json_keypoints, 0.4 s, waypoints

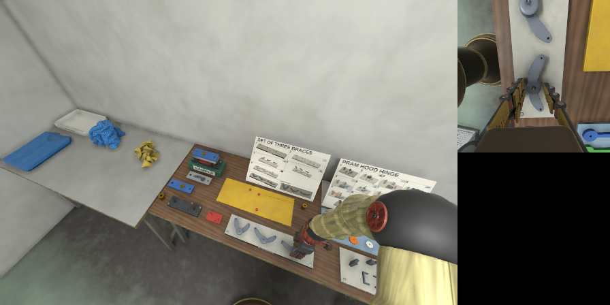R 418 129 45, 0 1 -100, 95 32 1, 40. Base. Camera 40 242 975, 54 41 -73, 61 -79 0
{"arm": {"points": [417.8, 127.9, 165.4, 389.8, 119.1, 45.2, 447.0, 138.1, 45.6]}, "base": [0.0, 0.0, 0.000]}

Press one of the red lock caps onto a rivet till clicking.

{"arm": {"points": [417.8, 128.1, 169.9, 388.3, 118.8, 49.6, 448.6, 138.9, 50.1]}, "base": [0.2, 0.1, 0.000]}
